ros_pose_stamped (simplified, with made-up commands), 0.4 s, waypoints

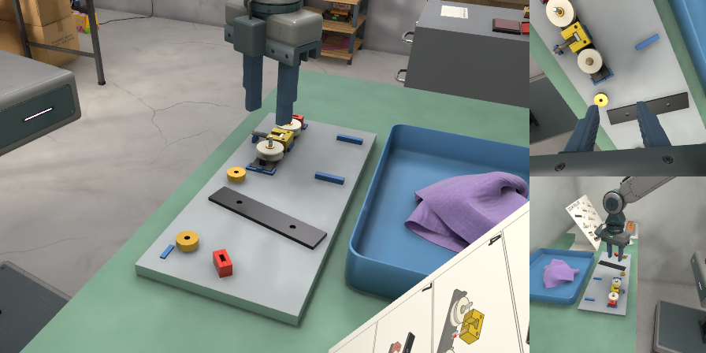R 567 177 128, 0 0 -100, 97 -25 0, 42. Camera 844 -314 394, -41 73 -55, 86 51 3
pose: {position: {x: 0.5674, y: 0.1770, z: 0.1283}, orientation: {x: 0.790, y: 0.613, z: 0.000, w: 0.000}}
gripper: {position: 0.0423}

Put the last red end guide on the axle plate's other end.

pose: {position: {x: 0.6048, y: 0.0410, z: 0.0956}, orientation: {x: 0.883, y: 0.469, z: -0.001, w: 0.002}}
